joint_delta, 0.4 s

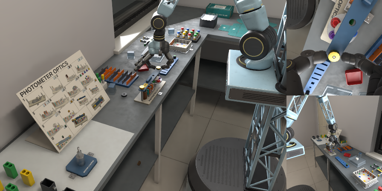R joints 23 26 16 130 -16 26 -8, 538 -72 91, 0 0 -100, 97 24 0, 28, tips 0 -27 158, 30 125 157, 0 24 160, -30 123 159. Torso joints 493. Base. Camera 255 1297 888, 22 -79 -58, -97 -25 -1

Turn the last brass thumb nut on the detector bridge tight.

R503501504500496500489495t500503499i500500500m500497500r500502498 B500500500
